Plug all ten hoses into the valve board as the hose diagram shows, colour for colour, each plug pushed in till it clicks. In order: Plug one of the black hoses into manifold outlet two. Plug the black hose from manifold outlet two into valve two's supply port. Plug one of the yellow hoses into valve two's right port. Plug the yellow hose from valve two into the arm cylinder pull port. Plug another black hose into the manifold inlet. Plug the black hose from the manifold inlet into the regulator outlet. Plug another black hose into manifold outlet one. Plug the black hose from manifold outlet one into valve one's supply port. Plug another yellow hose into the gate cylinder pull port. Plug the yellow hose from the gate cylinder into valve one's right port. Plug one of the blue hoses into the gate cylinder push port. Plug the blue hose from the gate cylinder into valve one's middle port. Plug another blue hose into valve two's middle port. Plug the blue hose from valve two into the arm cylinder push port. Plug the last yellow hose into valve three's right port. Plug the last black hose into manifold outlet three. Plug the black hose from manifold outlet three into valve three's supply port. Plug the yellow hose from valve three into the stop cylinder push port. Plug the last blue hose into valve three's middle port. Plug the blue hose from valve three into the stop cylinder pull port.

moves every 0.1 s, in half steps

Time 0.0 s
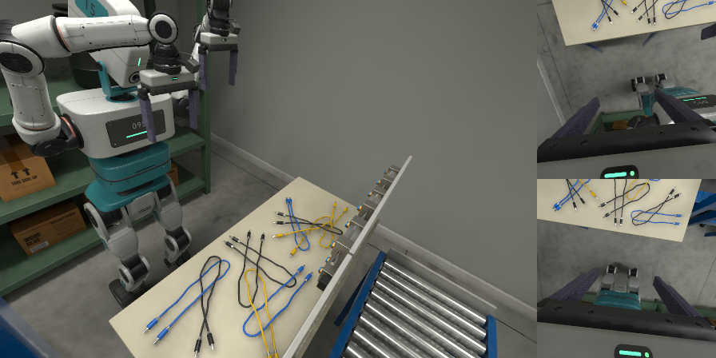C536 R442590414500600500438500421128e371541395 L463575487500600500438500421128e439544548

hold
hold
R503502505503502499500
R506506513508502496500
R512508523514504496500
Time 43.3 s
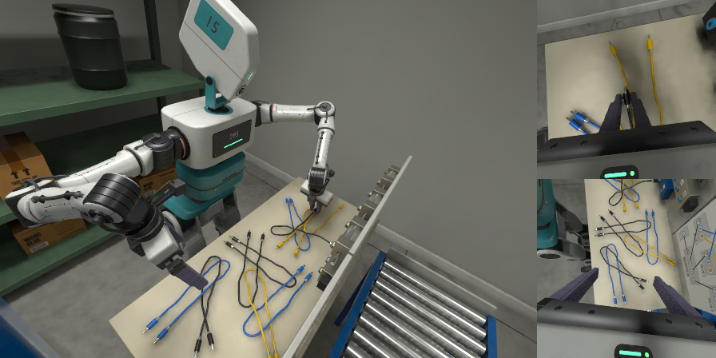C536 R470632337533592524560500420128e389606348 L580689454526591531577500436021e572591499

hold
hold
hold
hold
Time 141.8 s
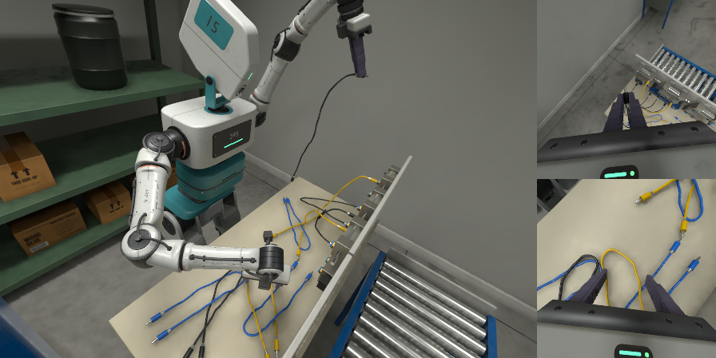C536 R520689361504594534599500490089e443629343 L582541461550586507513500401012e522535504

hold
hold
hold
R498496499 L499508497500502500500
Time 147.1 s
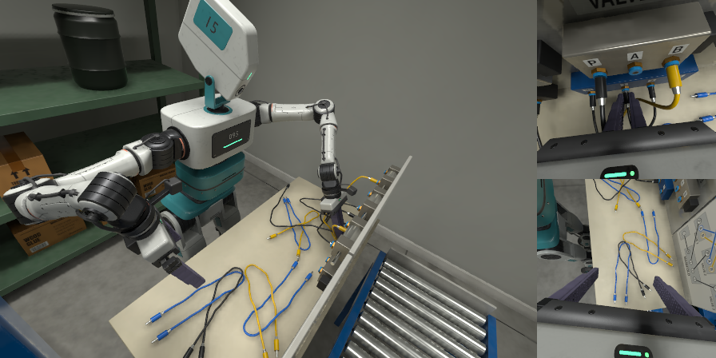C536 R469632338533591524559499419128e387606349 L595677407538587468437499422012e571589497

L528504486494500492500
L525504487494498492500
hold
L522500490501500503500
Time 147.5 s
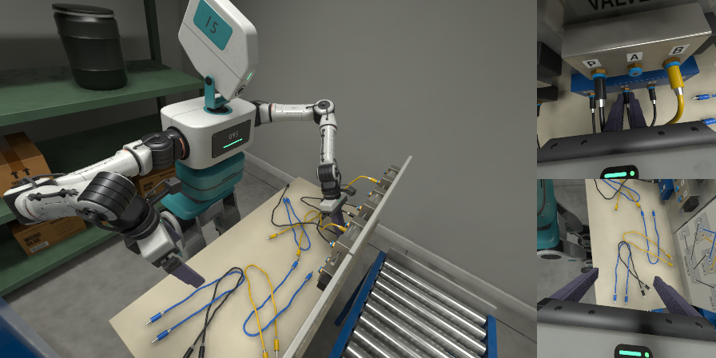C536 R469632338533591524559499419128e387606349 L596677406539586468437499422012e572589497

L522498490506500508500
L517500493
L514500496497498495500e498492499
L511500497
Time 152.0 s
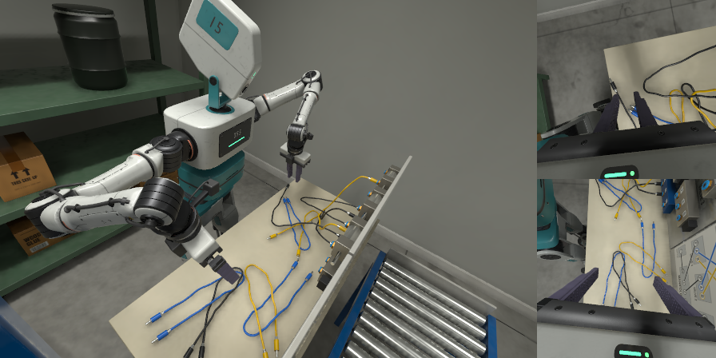C536 R489632341529591529570500429128e402606342 L553667483518596521577500436034e559570533

B500500553
L500500500 B500500540
B500500522
R498500499
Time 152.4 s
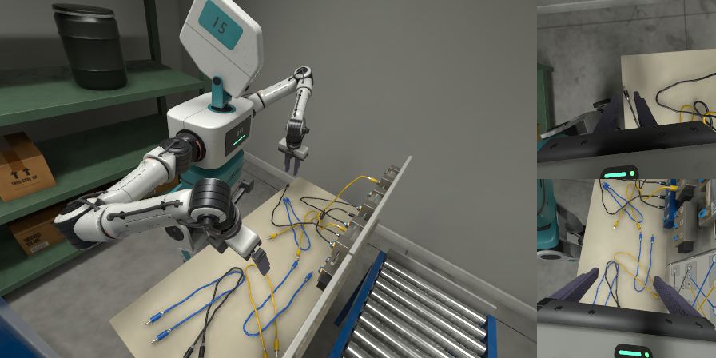C536 R502632346526591531577500437128e419606337 L551667494516596523583500445034e551570546

R496500499 L499500497
hold
hold
hold
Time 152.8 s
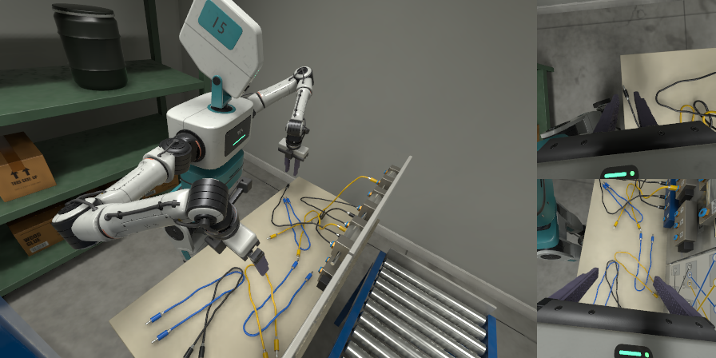C536 R501632345526591531577500436128e419606337 L551667493516596523583500444034e551570545

R492498498500502500500 L499506502
R480494496500504500500 L501512503
R455490490500510500500 L500520506
R431488484500516500500 L500526506502498501500
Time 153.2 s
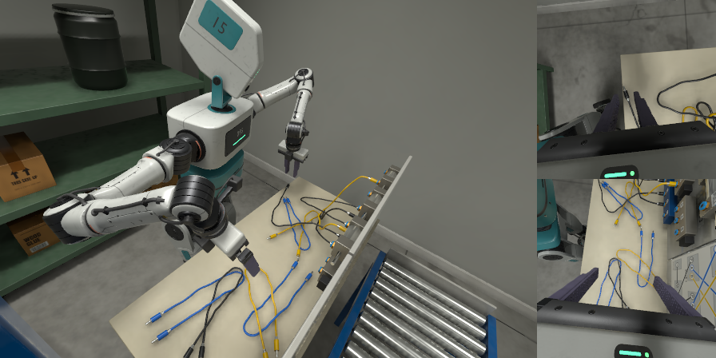C536 R494631343528591530573500432128e413605339 L551670494515596523583500445034e552571545

R414492481500518500500 L500522506
R407496476500520500500 L501514504
R410504480502520501500 L499508502
R423510484501516503500
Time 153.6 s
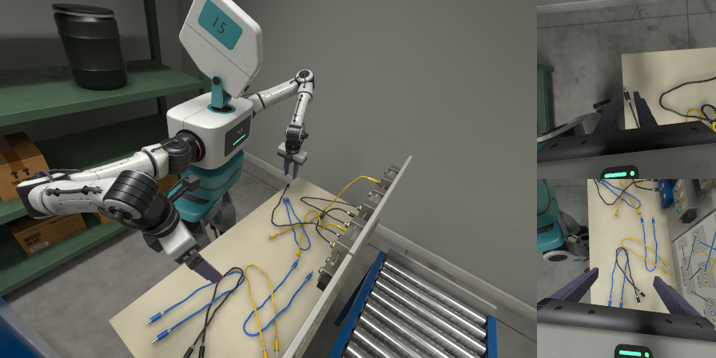C536 R475630339533591526562500422128e394602350 L551673495515596524584501445034e553573544

R449510488499512502500 L500500500501500498500
R473506491e482506515
R489502496
hold
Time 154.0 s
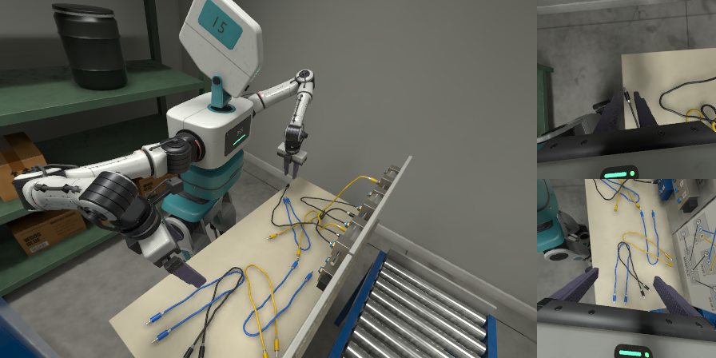C536 R469631337533591524559500419128e388602355 L551673495516596524584500445034e553573544

hold
hold
L501512498
R500500500500502500500 L501526498
L500546500503500497500e521536479
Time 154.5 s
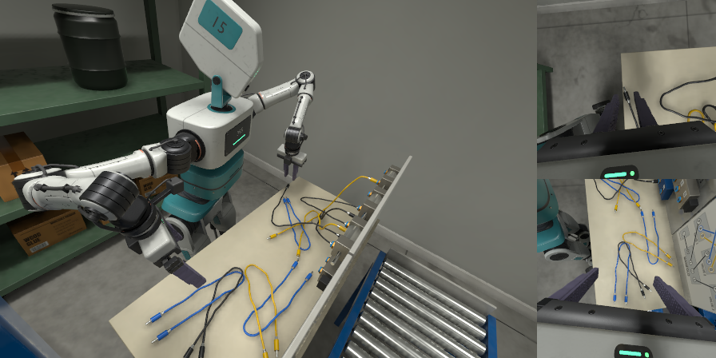C536 R469631337533591524559500419128e388602355 L551676495516596524584500445034e554574542

L500560500505502497500e531560476
L501558498e528566486
L501548498501500498500e521560494
L500532500e513546500
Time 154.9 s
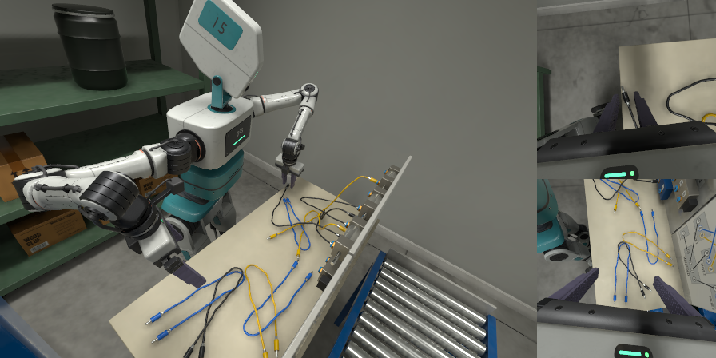C536 R469631337533591524559500419128e388602355 L551688494518595527583500445034e560587539

L500518500e506528506
Le502514507
hold
hold
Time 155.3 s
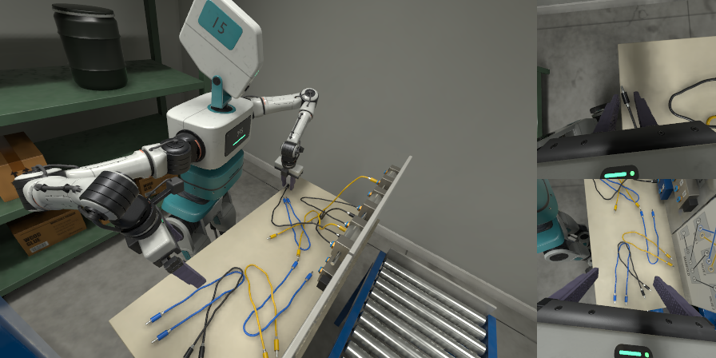C536 R469631337533591524559500419128e388602355 L551690494518595527583500445034e561591540

L498500499500500500466
hold
L500500500
hold
hold
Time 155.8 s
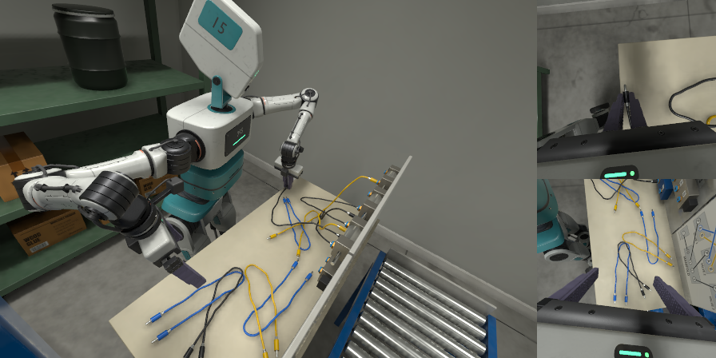C536 R469631337533591524559500419128e388602355 L551690494518595527583500445013e561591539

hold
L500498500
L500490500
L500478500
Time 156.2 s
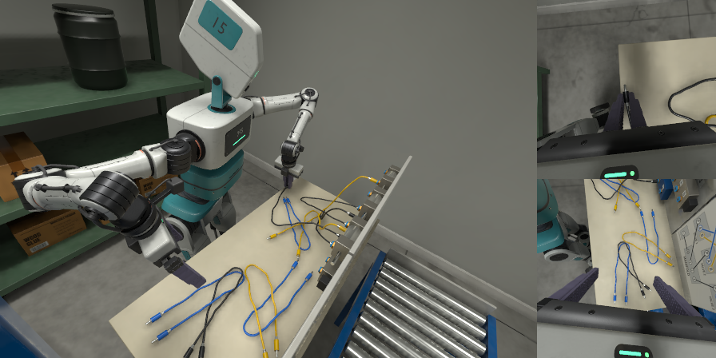C536 R469631337533591524559500419128e388602355 L551689494518595527583500445012e561591540

L500458500
L499444502
L500452500
L500472500
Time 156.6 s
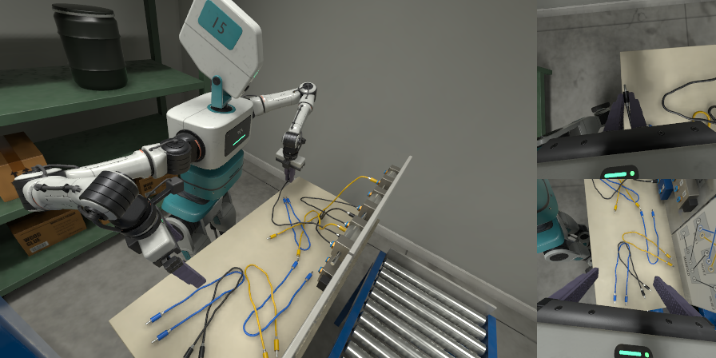C536 R469631338533591524559500419128e388602355 L551679494518595526583500445012e558586543

L500488500
hold
hold
hold
L507494498500506500500
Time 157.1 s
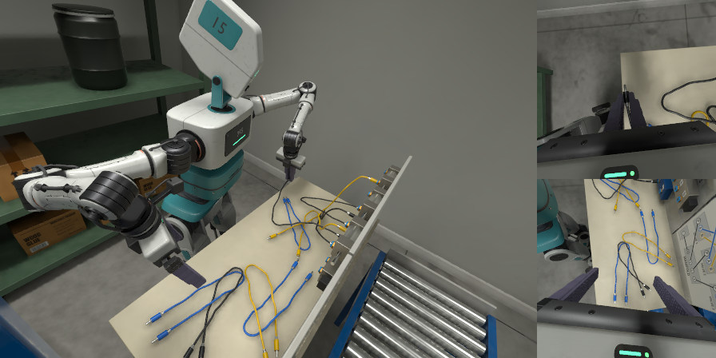C536 R469631337533591524559500419128e388602355 L551678494518595527583500445012e558585543

L517486493500512500500
L535472484500526500500e492482506
L554458475500542500500e488476511
L569446468500552500500
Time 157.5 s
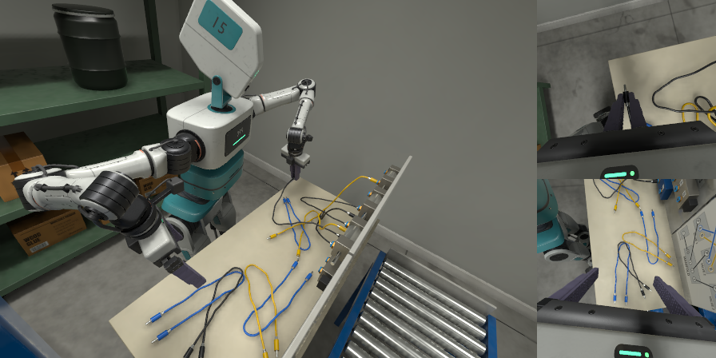C536 R469631337533591524559500419128e388602355 L559672491523595523571500429012e556582545

L577442464501558498500
L581442463501562498500
L581444463501562498500
L579446462501562498500e491492516
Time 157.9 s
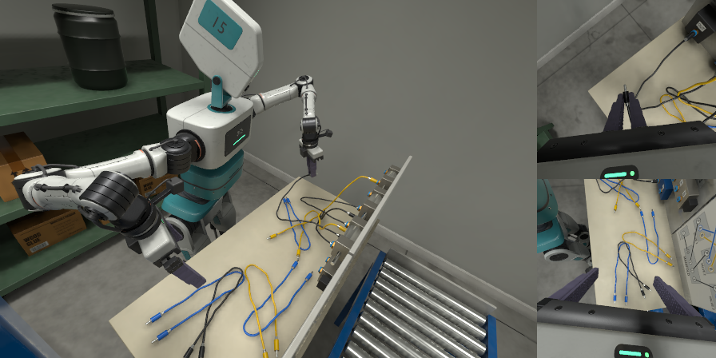C536 R469631337533591524559500419128e388602355 L576659483531595511532500405012e554580550

L577446462499562497500e493494510
L577448462499562497500e496498507
L577452462501562498500
L577454462501562498500
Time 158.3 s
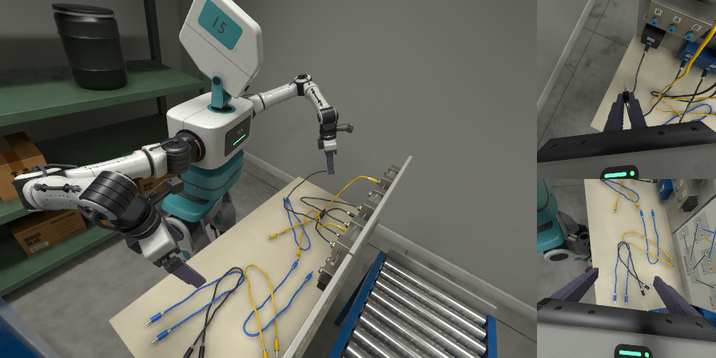C536 R469631338533591524559500419128e388602355 L594647475533594495486500401012e553579551

L575460461499562497500
L573472462499558497500
L568488463499550497500
L562518463499536497500e519518460
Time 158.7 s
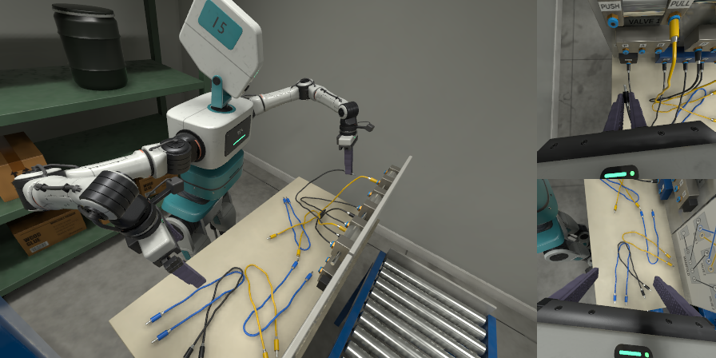C536 R469631338533591524559500419128e388602355 L610641467528594481446499416012e557583546

L556546461501522498500
L556552457501510498500
L553544458
L539528469
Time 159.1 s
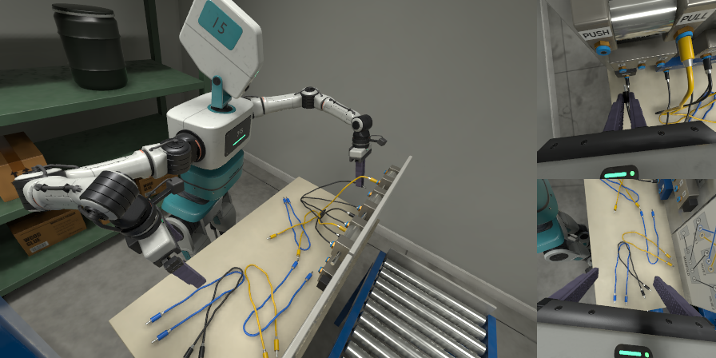C536 R469631337533591524559500419128e388602355 L622651458526594479438499422012e561588533

L523514480
L514504488
L514500490
L514500488
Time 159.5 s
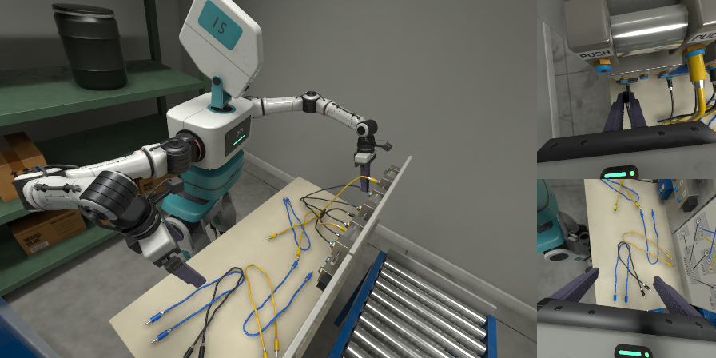C536 R469631338533591524559500419128e388602355 L627653454526594479438500422012e562590528

L514500488
L514500488
L514502488
L512502489
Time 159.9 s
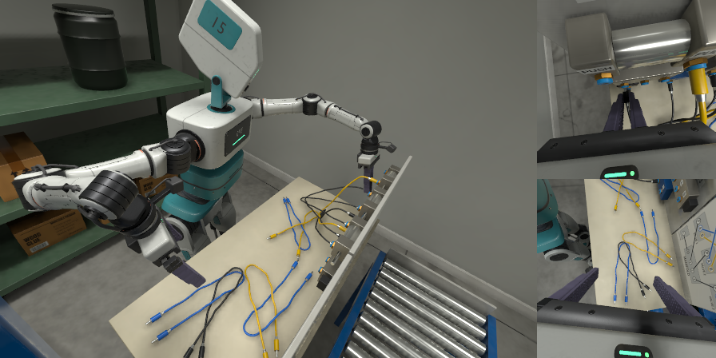C536 R469631338533591524559500419128e388602355 L629653452526594479438500422012e562591523

L506502494
hold
hold
L512502489
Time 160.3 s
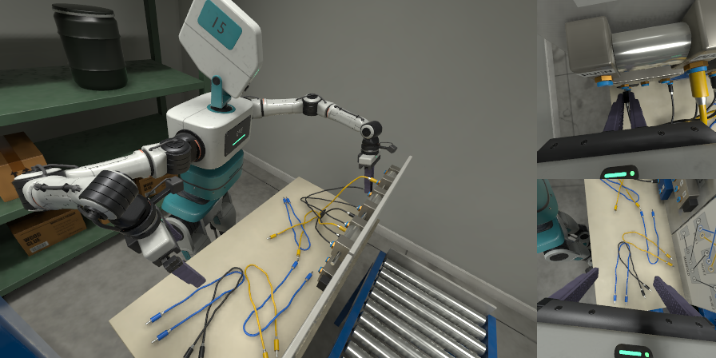C536 R469631338533591524559500419128e388602355 L629653452526594480438500422012e562591522

L518502485
L521504481496500494500
L523504482493500489500
L518504485492500491500
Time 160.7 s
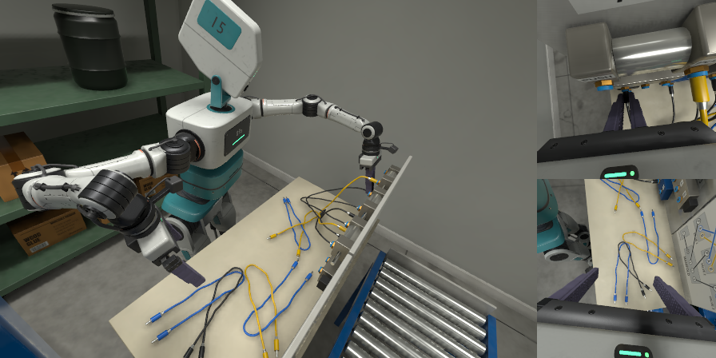C536 R469631338533591524559499419128e388602355 L630653451527594479438500422012e563592521

L519504485e499496504
L519502485500500500500
L519500487506500506500
L514500490502500501500
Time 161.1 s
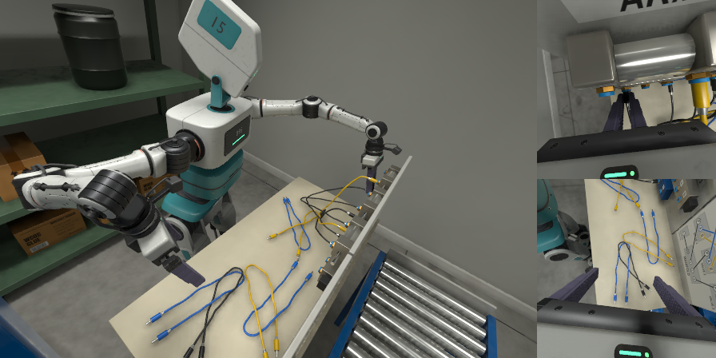C536 R469631338533591524559499419128e388602355 L630652451521596483438500422012e562592515

L509502492496500492500
L509502492494500492500
hold
hold
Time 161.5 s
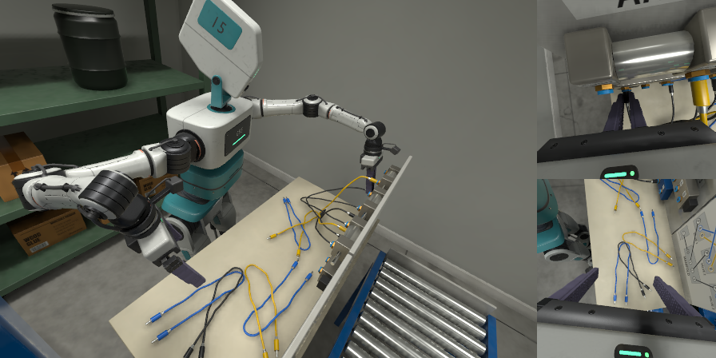C536 R469631338533591524559500419128e388602355 L630653451524595481438500422012e562591518

L503500497
L498500499497500497515
L497500501
hold
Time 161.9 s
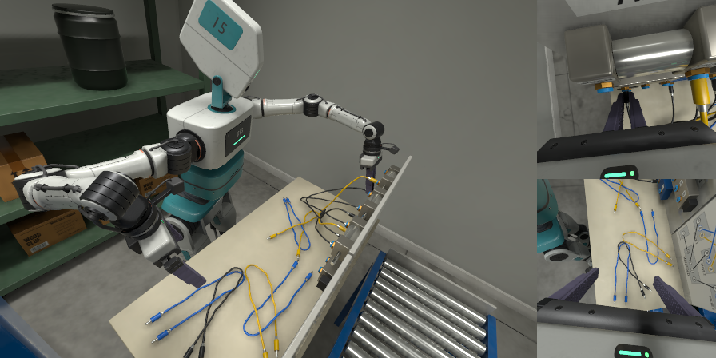C536 R469631337533591524559500419128e388602355 L630653451525595480438500422016e562591520

hold
hold
hold
hold
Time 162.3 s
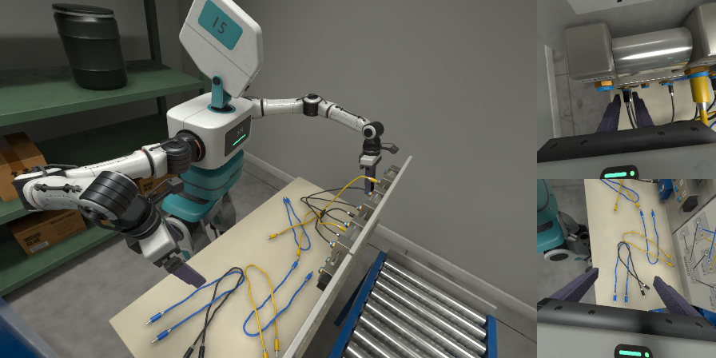C536 R469631337533591524559500419128e388602355 L630653451525595480438500422027e562591520

L497492503
L491480508
L480456517
L466434521500502500500
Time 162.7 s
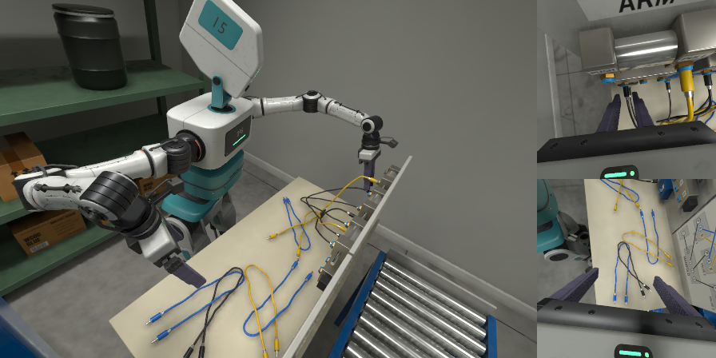C536 R469631337533591524559500419128e388602355 L627646454526595480438500422027e562588524

L453418516498512499500e485458546
L439416506496522499506e483458547
L426432489497536497500e484470543
L415452471495548496500
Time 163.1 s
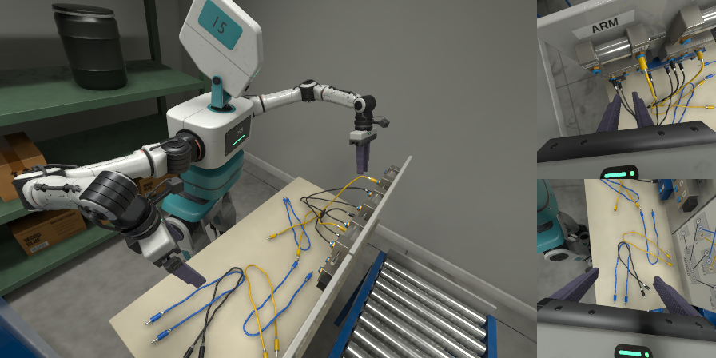C536 R469631338533591524559500419128e388602355 L612629453523593472423501437027e558580534

L407476462492556498500
L404500459490560497500
L403524456490562497500
L405540455490562499500e507534517
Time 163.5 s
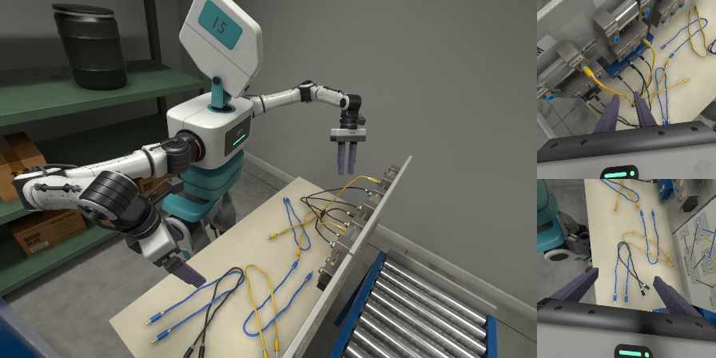C536 R469631338533591524559500419128e388602355 L591631444510590458403501477033e558583541

L405552455489562501500e510538507
L405558455489562501500e511540497
L408560454489560503500
L410558452488560505500
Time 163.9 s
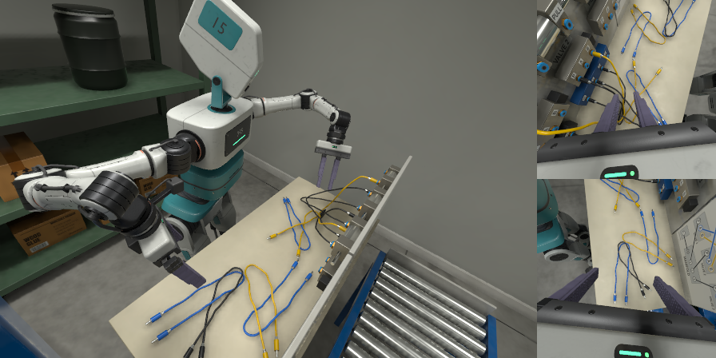C536 R469631338533591524559500419128e388602355 L571643434488587451403500524033e561592540

L412558453490562505500
L414560454490560505500
L414560454490560505500e511550439
L416558454489560507500e507546427
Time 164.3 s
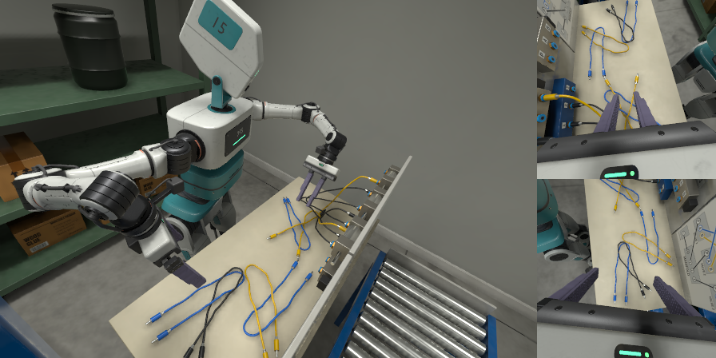C536 R469631338533591524559500419128e388602355 L552656423463582457424500565033e564603529

L415558456491560508500
L415558456493560508500
L422552460496554507500
L435546467496546507500
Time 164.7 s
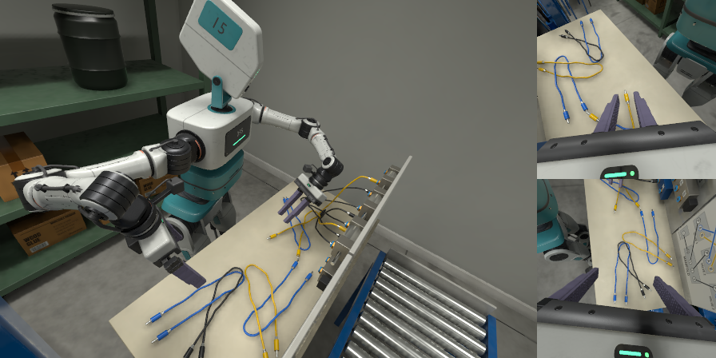C536 R469631337533591524559500419128e388602355 L534668414442577474459499591033e563614508

L459530478496530505500
L478516489497516501500
L491506495
hold
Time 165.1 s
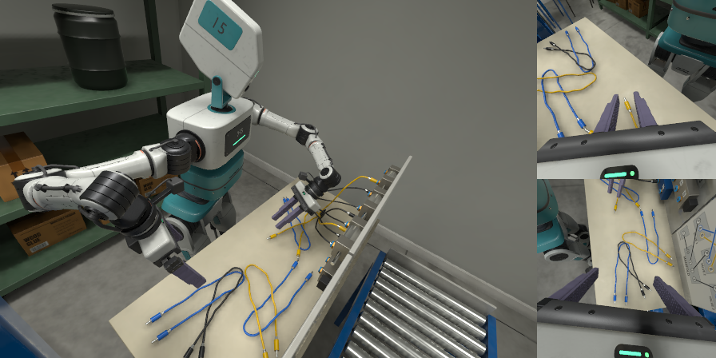C536 R469631338533591524559500419128e388602355 L529672412438576480469500595033e560618500

L500500500500500500500
hold
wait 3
L500506500501496498500
L503514499501490496500e505494512
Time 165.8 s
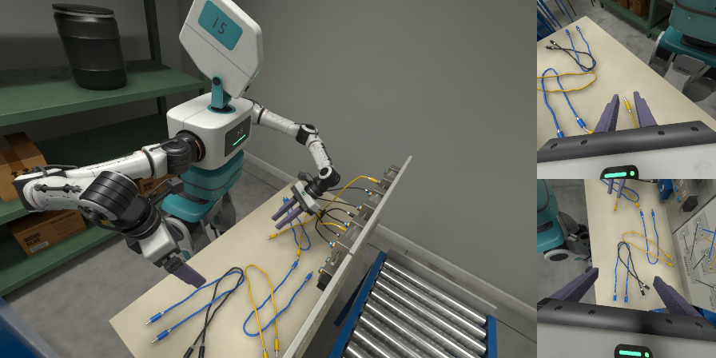C536 R469631337533591524559500419128e388602355 L529673412439577479467500595033e560619500

L503528499502480494500
L504538499505472491500
L502544501505472491500
L502544501502476492500
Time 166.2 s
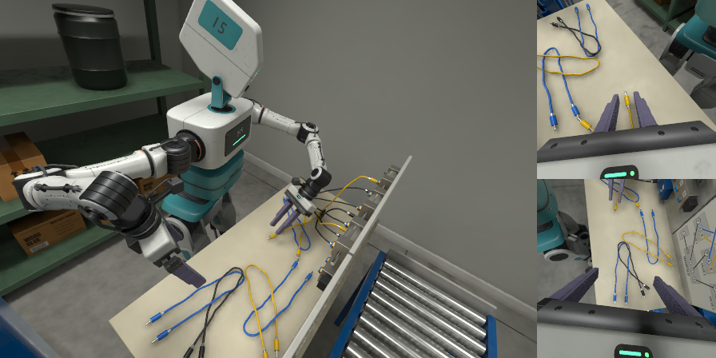C536 R469631337533591524559500419128e388602355 L530681411449581471450500587033e561619505

L500544500501484496500
L500540500
L500530500
L500518500501500498500e499500496
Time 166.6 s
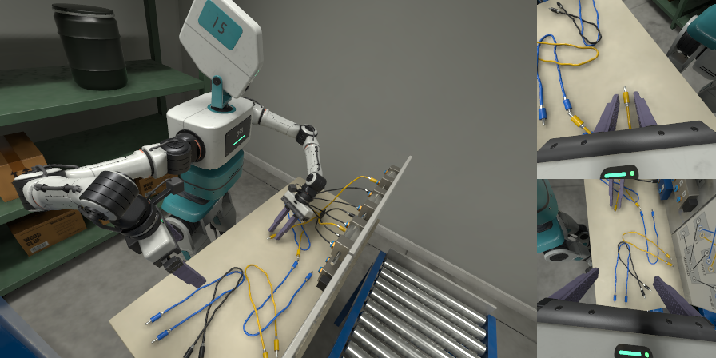C536 R469631337533591524559500419128e388602355 L530689411451581468446500584033e561623507

L500508500
hold
hold
L500502500500500500466
hold
